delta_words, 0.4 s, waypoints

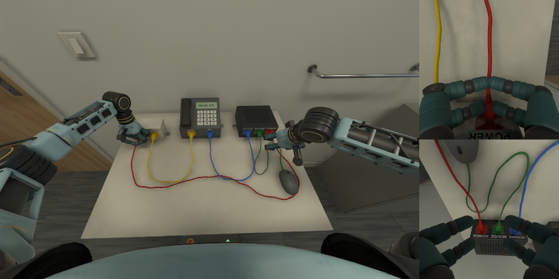R 270 453 318, 4 92 39, -100 5 -2, 38, tips 19 -27 111, 19 27 112, -19 27 112, -19 -28 112. L -339 543 387, 0 99 -15, -100 0 1, 0, tips 19 5 110, 19 -7 110, -19 -11 107, -19 11 107. Base. Head -2 53. Camera 571, 0 80 60, 100 0 0

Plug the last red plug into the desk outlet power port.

R down 1 away 2 tipaway 0t500499500i500500500m500500500r500499500 L down 1 near 2 tipaway 0t500482481i500524472m500521479r500479479 B500500500 E499499
